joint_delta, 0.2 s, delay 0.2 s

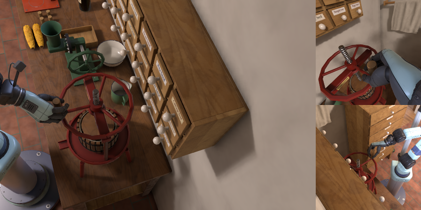R joints 55 -29 -5 109 -15 46 74, 194 -340 1244, 64 -29 -71, -41 -91 0, 10, tips 16 33 125, 21 57 124, 4 60 125, -12 66 122, -26 55 106. Camera -140 -696 2175, 46 6 -88, 41 -90 15

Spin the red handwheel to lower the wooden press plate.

R500500500500500500500495t500500500i499490497m500500500r500500500l506487492
